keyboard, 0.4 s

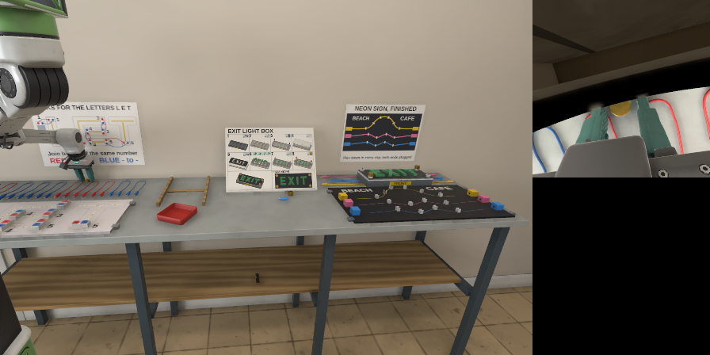R -844 519 1283, -3 96 28, 100 2 5, 36. Base. Camera 537, 1 36 93, 100 -2 0

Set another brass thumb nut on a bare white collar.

> f1 x36
